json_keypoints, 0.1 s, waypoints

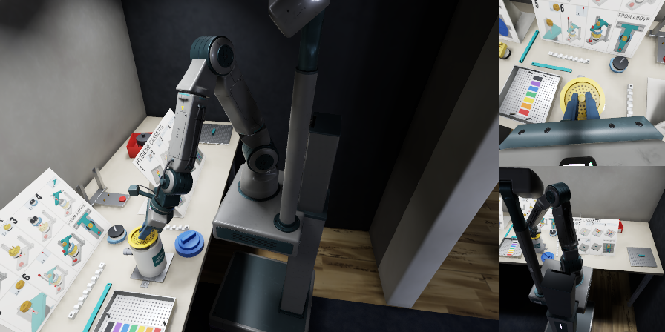R 330 361 174, 50 25 -83, 46 -89 0, 12. Base. Camera -132 837 879, 21 -77 -61, -96 -28 1
{"arm": {"points": [270.1, 330.9, 273.3, 322.1, 375.8, 173.7, 337.0, 347.1, 173.7]}, "base": [0.0, 0.0, 0.000]}

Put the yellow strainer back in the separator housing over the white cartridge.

{"arm": {"points": [269.7, 331.1, 265.3, 324.6, 370.6, 165.7, 333.8, 352.8, 165.7]}, "base": [-0.1, 0.3, -0.001]}
